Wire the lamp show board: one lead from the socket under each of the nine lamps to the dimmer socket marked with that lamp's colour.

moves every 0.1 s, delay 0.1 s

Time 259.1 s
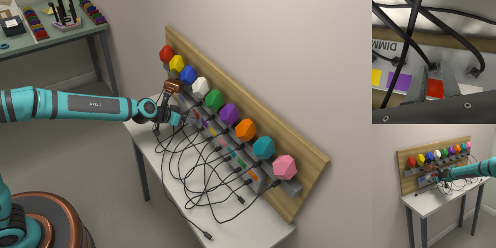C546 R504714465580551531448534578022

hold
R495496497
R490493495
R481488492
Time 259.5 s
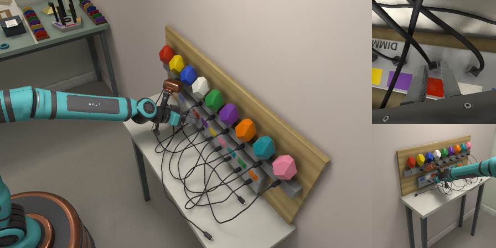C546 R503713465580551531448534578022

R473485490501499500503
R468483488501498500500
R466483486501497501500
R467485486501496501500
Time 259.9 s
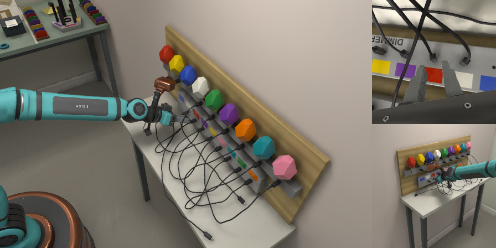C546 R494708461580550532447534578025

R468487487501496501503
R468488488501495501500
R467488489501495501500
R464488489502494502500
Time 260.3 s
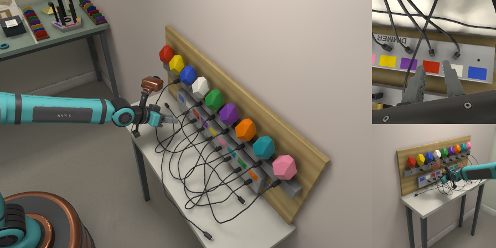C546 R483704456578551537443532575028

R461488489502494502503
R454488490502492502500
R447488490503490503500
R440490494503487503500
